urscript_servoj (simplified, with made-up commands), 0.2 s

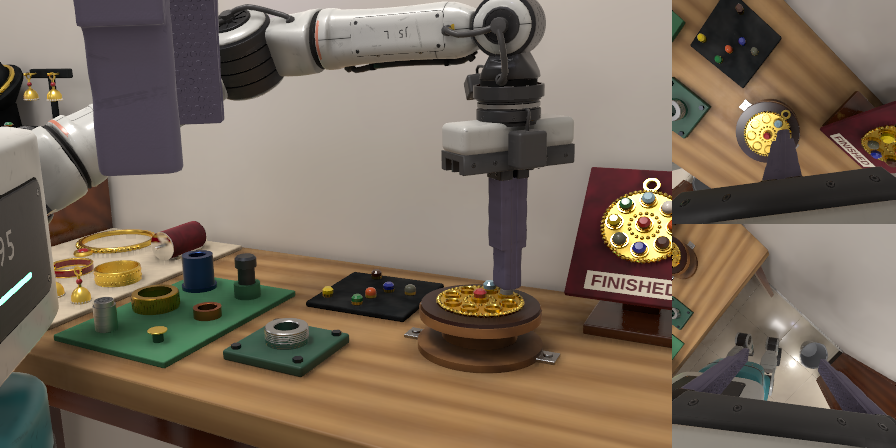R joints 161 37 -112 89 -35 115 -127, 307 -208 303, 0 0 -100, 0 -100 0, 128. L joints 120 28 -117 63 -62 92 -44, 570 244 77, 2 0 -100, 96 29 2, 0. Torso joints 213. Base. Camera 357 -512 331, 4 97 -24, 100 -5 -3
right: servoj([2.8098, 0.6472, -1.9556, 1.5490, -0.6054, 2.0058, -2.2120])
right: rq_move(0)
left: servoj([2.1017, 0.4966, -2.0448, 1.1015, -1.0801, 1.6001, -0.7686])
left: rq_move(255)
set_torso([0.213])
set_base([0.000, 0.000, 0.0000])

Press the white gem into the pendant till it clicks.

right: servoj([2.8035, 0.6396, -1.9567, 1.5371, -0.6076, 2.0080, -2.2173])
left: servoj([2.0754, 0.4973, -2.0522, 1.1067, -1.0839, 1.5806, -0.7693])
set_torso([0.212])
set_base([0.000, 0.000, -0.0005])
